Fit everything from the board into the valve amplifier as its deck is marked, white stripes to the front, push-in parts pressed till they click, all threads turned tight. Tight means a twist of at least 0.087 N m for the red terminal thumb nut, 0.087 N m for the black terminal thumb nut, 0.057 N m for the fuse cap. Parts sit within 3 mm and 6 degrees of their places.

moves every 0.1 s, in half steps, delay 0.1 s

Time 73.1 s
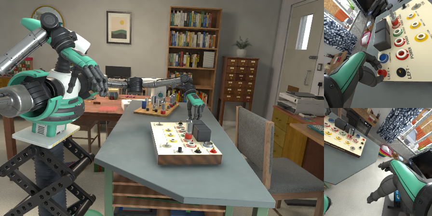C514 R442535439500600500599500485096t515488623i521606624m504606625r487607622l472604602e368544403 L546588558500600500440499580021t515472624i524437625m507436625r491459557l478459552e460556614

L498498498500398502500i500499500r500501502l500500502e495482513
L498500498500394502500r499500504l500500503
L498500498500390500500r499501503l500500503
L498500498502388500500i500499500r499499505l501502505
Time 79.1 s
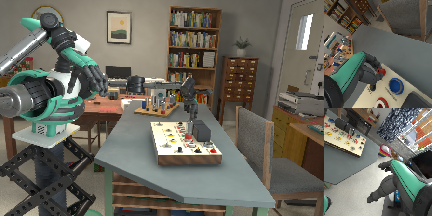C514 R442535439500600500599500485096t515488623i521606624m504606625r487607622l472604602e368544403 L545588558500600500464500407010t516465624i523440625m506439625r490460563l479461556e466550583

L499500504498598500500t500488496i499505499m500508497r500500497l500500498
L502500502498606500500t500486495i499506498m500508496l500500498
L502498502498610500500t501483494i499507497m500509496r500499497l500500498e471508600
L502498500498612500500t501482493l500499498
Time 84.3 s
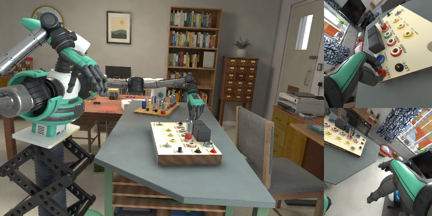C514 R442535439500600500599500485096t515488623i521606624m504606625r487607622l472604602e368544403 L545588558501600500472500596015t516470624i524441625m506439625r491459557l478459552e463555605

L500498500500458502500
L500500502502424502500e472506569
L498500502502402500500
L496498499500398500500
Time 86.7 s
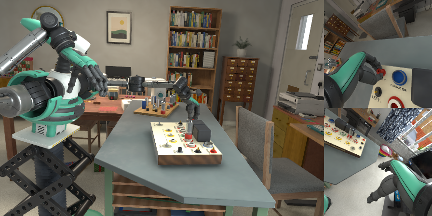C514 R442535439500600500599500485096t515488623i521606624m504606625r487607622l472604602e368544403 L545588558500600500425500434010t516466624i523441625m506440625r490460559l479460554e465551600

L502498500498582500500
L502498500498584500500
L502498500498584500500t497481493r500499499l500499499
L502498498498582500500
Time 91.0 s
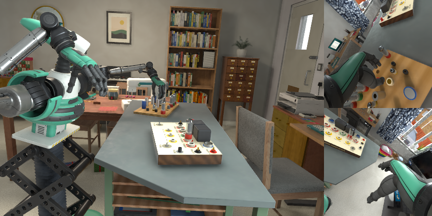C514 R441535439500600500599500485096t515488623i521606624m504606625r487607622l472604602e368544403 L494581659500600500427501568037t515479624i524427626m506427625r490460566l478460559e399545658

L493554513
L497534503
L500516500
hold
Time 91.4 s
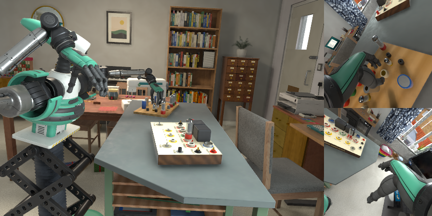C514 R442535439500600500599500485096t515488623i521606624m504606625r487607622l472604602e369544403 L492592663499600500428500569037t515479624i524427626m506427625r490460566l478460559e398545658

hold
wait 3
L500498502
hold
hold
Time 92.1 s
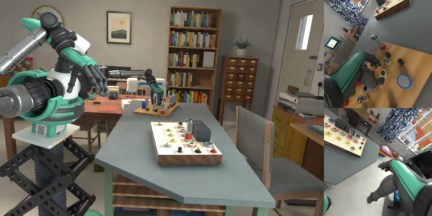C514 R442535439500600500599500485096t515488623i521606624m504606625r487607622l472604602e369544403 L492593663499600500428499569037t515479624i524427626m506427625r490460566l478460559e398545658

hold
L500506498
L498514498
L498522498
L500524500t500497500i500504500m500503500
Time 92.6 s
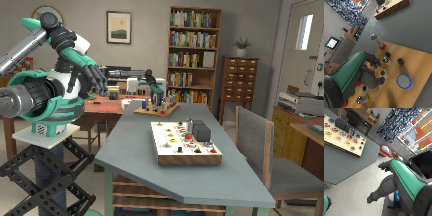C514 R442535439500600500599500485096t515488623i521606624m504606625r487607622l472604602e369544403 L492594662499600500428499569037t515479624i524427626m506427625r490460566l478460559e398545658

L500520500t500495500i500506500m500505500
L500514500i500506500m500505500
L500508500t500496500i500506500m500505500
L500504500t500501500i500501500m500505500
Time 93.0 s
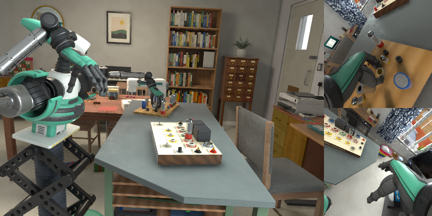C514 R442535439500600500599500485096t515488623i521606624m504606625r487607622l472604602e369544403 L492598662499600500428499569028t515475624i524433626m506432625r490460566l478460559e398546658

Lt500494499i499504499m500502499
Lt502481495i498510497m500507497r500500498l501500498
Lt503469489i498515495m500511494r500500497
L500502500t504468488i498517494m499513494l501500497
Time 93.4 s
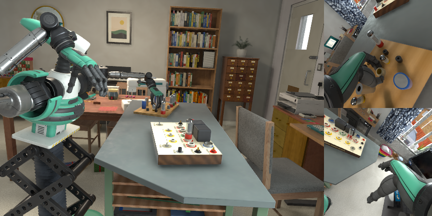C514 R442535439500600500599500485096t515488623i521606624m504606625r487607622l472604602e369544403 L492599662499600500428499569024t515474624i524434626m506435625r490460565l479460559e398546658

L500500500t504468487i498519493m499514494r500500497
L498486500t504469488r500500497l500500498
L499468496r500500497l500500498
L501444488t503476492i497515496m500510497r500500497l500500498
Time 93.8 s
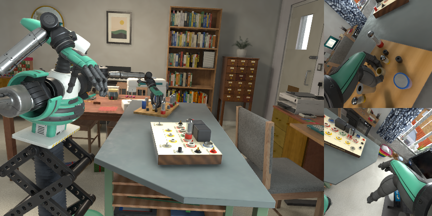C514 R442535439500600500599500485096t515488623i521606624m504606625r487607622l472604602e369544403 L492597662499600500428499569021t515472624i525435625m505436624r490460561l479460556e398546658

L503428476t502479494i497512497m500507498l500499498
L504424454t502481494r500499497l500499498
L506430430t502483495i498511497m500506498l500499498
L508444410500498500500t502484496l500499498
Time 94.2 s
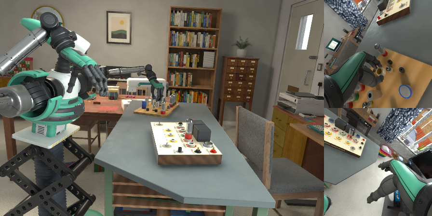C514 R442535439500600500599500485096t515488623i521606624m504606625r487607622l472604602e369544403 L493582655500600500428499569022t515473624i524435626m505436625r490459558l478459553e398545658

L509460399t502485496i498510497m501505498r500499499
L510476394l500499499
L510488392498498500500r499499499
L509496389t502483495i498511497m500506498r499499499
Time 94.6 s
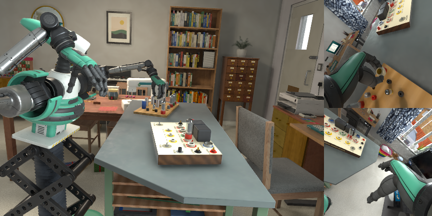C514 R442535439500600500599500485096t515488623i521606624m504606625r487607622l472604602e369544403 L495575633500600501427499568023t515473624i524435626m506436625r490458557l478458551e399544658

L509498389500498500500
L509500389t502482495r500499500
L509500389
L511502390498498500500
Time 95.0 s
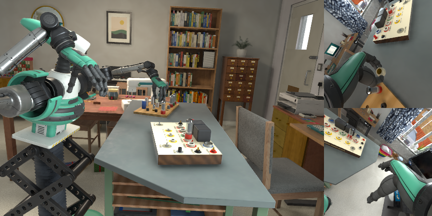C514 R442535439500600500599500485096t515488623i521606624m504606625r487607622l472604602e369544403 L497575609500600501426499567023t515473624i524434626m507436625r490457556l478458551e405546658

L510500392
L508500391e566514480
L509500389500498500500e572510473
L511500390
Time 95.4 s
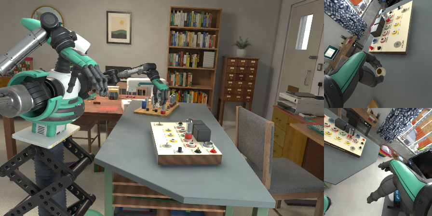C514 R442535439500600500599500485096t515488623i521606624m504606625r487607622l472604602e369544403 L500575586500600500425500567023t515473624i524434626m507435625r490457556l478458551e418549654

L511500390
L509500389
L508500391500498500500
L508500391
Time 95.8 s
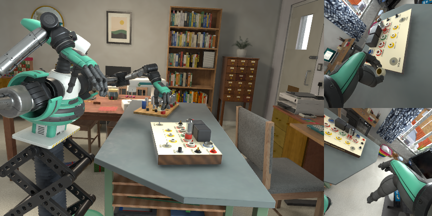C514 R442535439500600500599500485096t515488623i521606624m504606625r487607622l472604602e369544403 L502575562499600500425499566023t515473624i524434626m507435625r490457556l478458551e435552645

L509500389
L511500390498498498500
L510500392t503479494i498513496m499508497
L508500391500498500500t504477492i498514495m499509496e552492415
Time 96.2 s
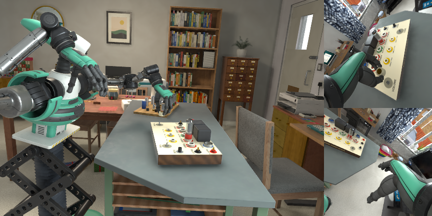C514 R442535439500600500599500485096t515488623i521606624m504606625r487607622l472604602e369544403 L505575538500600500424500565023t515473624i524434626m507436625r490457556l478458551e451553630

L508502391500498500500t504475491i498516495m499510496e547488410
L509500389e540488407
L509504389t503473490i497517494m500510496
L511502390498498500500t503474491
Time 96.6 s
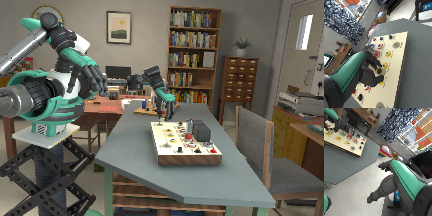C514 R442535439500600500599500485096t515488623i521606624m504606625r487607622l472604602e368544403 L506575514499600501423499564022t516472624i525434626m505436625r490457556l478458551e462551610

L510506392t503475491i497517494
L510510394498498498500t503476492i498516495m500509497
L509516399t503477492i498515495m500508497
L509524416t502478493i497514495e500496420
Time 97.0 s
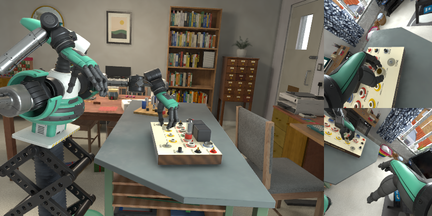C514 R442535439500600500599500485096t515488623i521606624m504606625r487607622l472604602e368544403 L509577491499600500422499563022t516472624i525435626m506436625r490457556l478458551e466550588

L509530434500498500500t502480493m500507497
L507530463t502481494i498513496
L503528486t502480494
L500518500
